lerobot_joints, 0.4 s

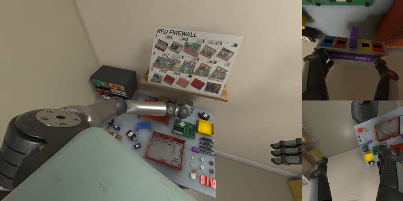R joints 153 53 -126 131 -81 37 70, 385 -273 1328, -1 0 -100, 0 100 0, 126, tips 0 -75 145, 23 74 147, 0 74 147, -23 74 147. L joints 42 29 -72 88 -6 -66 -4, 674 121 975, 72 12 -69, -17 98 -1, 113, tips 0 63 146, 23 -69 148, 0 -68 148, -23 -59 147. Torso joints 930. Base. Camera 121 41 1653, 53 36 -76, 56 -83 0
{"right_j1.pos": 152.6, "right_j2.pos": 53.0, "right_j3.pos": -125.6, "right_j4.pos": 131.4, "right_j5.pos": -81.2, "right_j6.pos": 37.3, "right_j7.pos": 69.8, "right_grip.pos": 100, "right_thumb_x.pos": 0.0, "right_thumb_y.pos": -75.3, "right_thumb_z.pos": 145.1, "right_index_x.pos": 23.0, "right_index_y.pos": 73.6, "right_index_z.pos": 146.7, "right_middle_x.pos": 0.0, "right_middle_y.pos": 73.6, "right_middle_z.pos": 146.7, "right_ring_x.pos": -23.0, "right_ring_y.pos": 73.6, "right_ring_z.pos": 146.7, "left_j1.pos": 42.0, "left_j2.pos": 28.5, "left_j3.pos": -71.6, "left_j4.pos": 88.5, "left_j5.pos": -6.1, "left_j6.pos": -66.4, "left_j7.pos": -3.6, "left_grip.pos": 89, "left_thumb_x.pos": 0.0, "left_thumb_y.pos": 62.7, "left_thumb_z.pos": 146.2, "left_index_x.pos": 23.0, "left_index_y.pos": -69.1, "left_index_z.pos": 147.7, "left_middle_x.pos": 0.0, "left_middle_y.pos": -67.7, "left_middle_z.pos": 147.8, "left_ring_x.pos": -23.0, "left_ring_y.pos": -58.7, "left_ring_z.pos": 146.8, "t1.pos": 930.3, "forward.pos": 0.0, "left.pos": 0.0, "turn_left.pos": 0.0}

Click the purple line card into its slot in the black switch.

{"right_j1.pos": 152.6, "right_j2.pos": 53.0, "right_j3.pos": -125.7, "right_j4.pos": 131.4, "right_j5.pos": -81.2, "right_j6.pos": 37.3, "right_j7.pos": 69.8, "right_grip.pos": 100, "right_thumb_x.pos": 0.0, "right_thumb_y.pos": -75.3, "right_thumb_z.pos": 145.1, "right_index_x.pos": 23.0, "right_index_y.pos": 73.6, "right_index_z.pos": 146.8, "right_middle_x.pos": 0.0, "right_middle_y.pos": 73.6, "right_middle_z.pos": 146.8, "right_ring_x.pos": -23.0, "right_ring_y.pos": 73.6, "right_ring_z.pos": 146.8, "left_j1.pos": 39.4, "left_j2.pos": 43.8, "left_j3.pos": -74.6, "left_j4.pos": 107.2, "left_j5.pos": -1.8, "left_j6.pos": -71.4, "left_j7.pos": -2.6, "left_grip.pos": 78, "left_thumb_x.pos": 0.0, "left_thumb_y.pos": 27.4, "left_thumb_z.pos": 146.1, "left_index_x.pos": 23.0, "left_index_y.pos": -53.6, "left_index_z.pos": 152.4, "left_middle_x.pos": 0.0, "left_middle_y.pos": -50.7, "left_middle_z.pos": 151.5, "left_ring_x.pos": -23.0, "left_ring_y.pos": -36.5, "left_ring_z.pos": 147.7, "t1.pos": 930.4, "forward.pos": 0.1, "left.pos": 0.1, "turn_left.pos": 0.0}
